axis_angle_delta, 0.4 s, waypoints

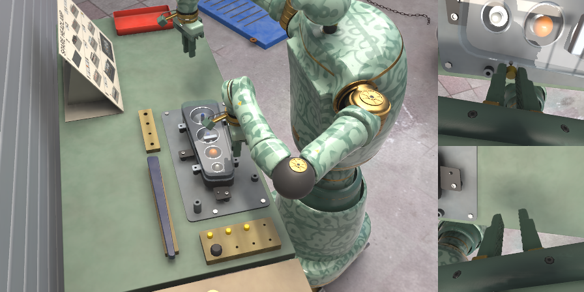R 452 -277 173, 0 0 -100, 37 -93 0, 22. L 402 130 103, 0 0 -100, -8 -100 0, 14. Base. Camera 677 1020 1083, -17 -67 -72, -97 24 0

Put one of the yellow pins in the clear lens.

right position: 0.0 0.0 0.0
left position: -0.1 -0.1 -2.2; rotation: 0.20 0.77 0.61 0.7; gripper: 0.0
base: 0.0 0.0 0.0
